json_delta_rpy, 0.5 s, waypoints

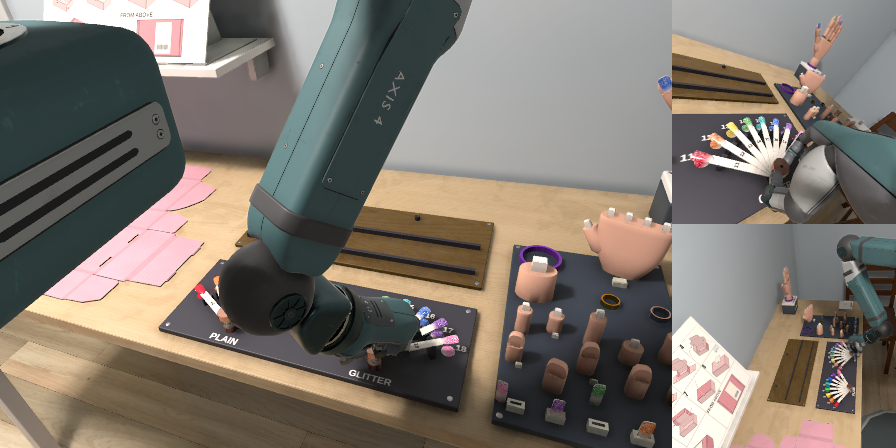R 299 -139 829, 15 15 -98, 61 -79 -3, 8, tips 23 30 107, 18 61 107, 6 45 63. Base. Camera -45 -256 1273, 76 33 -56, 34 -94 -9

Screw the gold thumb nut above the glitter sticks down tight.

{"arm": {"position": {"x": -0.6, "y": 1.2, "z": 0.0}, "rotation": {"roll": 0.3, "pitch": -0.2, "yaw": -0.2}, "grip": 0.16, "thumb": {"thumb_x": -1.4, "thumb_y": -6.1, "thumb_z": 0.1}, "index": {"index_x": -1.1, "index_y": 6.1, "index_z": 0.1}, "middle": {"middle_x": 0.0, "middle_y": -0.4, "middle_z": 2.0}}, "base": {"forward": -0.2, "left": 0.0, "turn_left": -0.1}}
